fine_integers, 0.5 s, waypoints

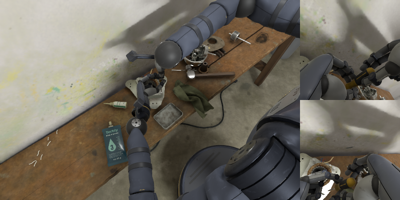R 491 62 192, 0 0 -100, 72 -69 0, 33, tips 14 23 124, 24 71 125, 6 71 125, -10 40 63, -22 39 59. L 493 68 149, -3 -100 -8, -100 3 0, 14, tips 15 -30 124, 24 -59 125, 6 -59 125, -10 -42 56, -22 -41 51. Base. Camera 137 405 783, 41 -33 -85, -66 -75 -3
49072,6191,19156,-28899,-12306,-46,3252,1447,2306,12412,2407,7060,12514,622,7055,12502,-997,4027,6341,-2162,3903,5864,49299,6788,14913,12418,-12802,11508,1428,1499,-3006,12424,2353,-5926,12506,621,-5942,12534,-1032,-4206,5630,-2172,-4130,5079,0,0,0

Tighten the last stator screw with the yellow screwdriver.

48756,6112,19142,-20425,-23903,-23,3252,1533,2316,12411,2403,7021,12511,618,7063,12499,-997,4026,6591,-2129,3899,5935,49285,6768,14874,12427,-12808,11489,23,1521,-4109,12123,2253,-5342,12310,589,-5368,12318,-1053,-4227,5607,-2133,-4130,5070,-1,12,3
